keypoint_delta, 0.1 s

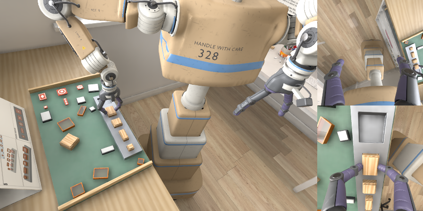R -124 719 592, 0 100 0, 86 0 52, 34, tips 0 -25 145, 0 26 146. L 362 381 362, 0 100 0, -100 0 -10, 126, tips 0 75 146, 0 -74 147. Base. Camera 767, 11 74 67, 99 -15 0

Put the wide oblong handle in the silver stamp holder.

R500500500496500498503500503t500497500i500503500 L500500500
